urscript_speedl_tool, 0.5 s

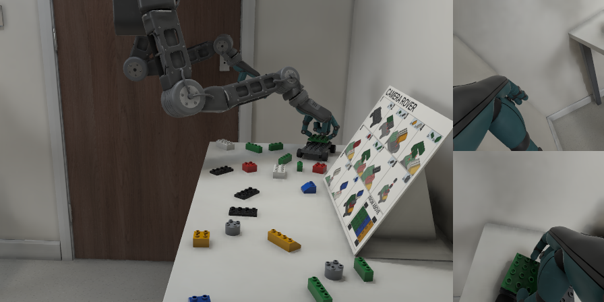R 308 397 1489, 13 97 22, 89 -2 -45, 35, tips 15 13 113, 15 81 114, 6 44 66, -10 42 59. L 96 329 1856, 1 100 0, -100 1 -6, 96, tips 15 12 123, 21 -106 124, 4 -106 125, -13 -107 122. Base. Camera 449, 0 29 96, 100 -1 0

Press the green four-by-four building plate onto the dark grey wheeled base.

speedl(in_tool([-0.005, 0.001, 0.017, 0.00, 0.00, 0.00]), a=5) # right
rq_move(202) # right
set_thumb([0.000, 0.000, 0.000]) # right
set_index([0.000, 0.000, 0.000]) # right
set_middle([0.000, 0.000, 0.000]) # right
set_ring([0.000, 0.000, 0.000]) # right
speedl(in_tool([0.000, 0.000, 0.000, 0.00, 0.00, 0.00]), a=5) # left
rq_move(0) # left
set_thumb([0.000, 0.000, 0.000]) # left
set_index([0.000, 0.000, 0.000]) # left
set_middle([0.000, 0.000, 0.000]) # left
set_ring([0.000, 0.000, 0.000]) # left
set_base([0.000, 0.000, 0.000])
